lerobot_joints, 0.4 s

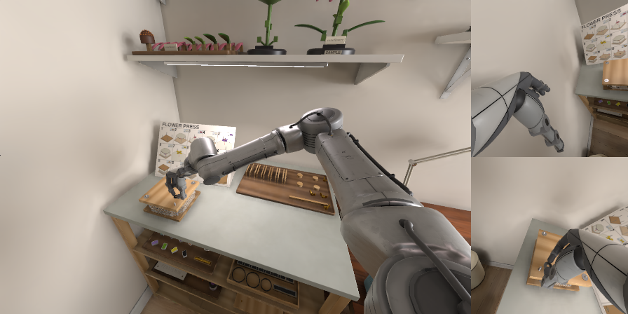R joints 87 56 -93 113 62 -38 66, 656 -53 110, -11 19 -98, 87 49 0, 3, tips 17 37 122, 19 65 124, 7 48 72, -11 45 64. L joints 101 84 -71 97 -89 79 -142, 604 302 379, 0 0 -100, -100 0 0, 104, tips 9 10 133, 25 -112 135, 6 -113 135, -11 -113 131. Torso joints 686. Base. Head -27 30. Camera 137 -40 559, 77 -39 -51, -45 -89 0
{"right_j1.pos": 87.1, "right_j2.pos": 55.8, "right_j3.pos": -92.7, "right_j4.pos": 112.9, "right_j5.pos": 62.4, "right_j6.pos": -38.3, "right_j7.pos": 65.8, "right_grip.pos": 3, "right_thumb_x.pos": 17.4, "right_thumb_y.pos": 37.0, "right_thumb_z.pos": 122.4, "right_index_x.pos": 18.8, "right_index_y.pos": 65.1, "right_index_z.pos": 123.5, "right_middle_x.pos": 7.2, "right_middle_y.pos": 47.6, "right_middle_z.pos": 71.9, "right_ring_x.pos": -10.9, "right_ring_y.pos": 45.5, "right_ring_z.pos": 64.3, "left_j1.pos": 101.3, "left_j2.pos": 83.8, "left_j3.pos": -70.6, "left_j4.pos": 96.8, "left_j5.pos": -89.0, "left_j6.pos": 79.3, "left_j7.pos": -142.3, "left_grip.pos": 100, "left_thumb_x.pos": 8.8, "left_thumb_y.pos": 9.9, "left_thumb_z.pos": 133.1, "left_index_x.pos": 24.9, "left_index_y.pos": -112.5, "left_index_z.pos": 134.8, "left_middle_x.pos": 6.5, "left_middle_y.pos": -112.6, "left_middle_z.pos": 135.3, "left_ring_x.pos": -11.4, "left_ring_y.pos": -113.3, "left_ring_z.pos": 131.3, "t1.pos": 685.6, "forward.pos": 0.0, "left.pos": 0.0, "turn_left.pos": 0.0, "pan.pos": -26.7, "tilt.pos": 30.2}

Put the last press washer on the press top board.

{"right_j1.pos": 86.0, "right_j2.pos": 54.4, "right_j3.pos": -92.5, "right_j4.pos": 112.5, "right_j5.pos": 60.2, "right_j6.pos": -38.6, "right_j7.pos": 67.3, "right_grip.pos": 0, "right_thumb_x.pos": 16.4, "right_thumb_y.pos": 41.0, "right_thumb_z.pos": 121.6, "right_index_x.pos": 19.5, "right_index_y.pos": 61.1, "right_index_z.pos": 121.8, "right_middle_x.pos": 7.2, "right_middle_y.pos": 47.4, "right_middle_z.pos": 71.4, "right_ring_x.pos": -10.9, "right_ring_y.pos": 45.4, "right_ring_z.pos": 64.4, "left_j1.pos": 101.3, "left_j2.pos": 83.8, "left_j3.pos": -70.6, "left_j4.pos": 96.8, "left_j5.pos": -89.0, "left_j6.pos": 79.2, "left_j7.pos": -142.3, "left_grip.pos": 100, "left_thumb_x.pos": 8.8, "left_thumb_y.pos": 9.9, "left_thumb_z.pos": 133.1, "left_index_x.pos": 24.9, "left_index_y.pos": -112.5, "left_index_z.pos": 134.8, "left_middle_x.pos": 6.5, "left_middle_y.pos": -112.6, "left_middle_z.pos": 135.3, "left_ring_x.pos": -11.4, "left_ring_y.pos": -113.3, "left_ring_z.pos": 131.3, "t1.pos": 685.6, "forward.pos": 0.0, "left.pos": 0.0, "turn_left.pos": 0.0, "pan.pos": -26.7, "tilt.pos": 30.2}
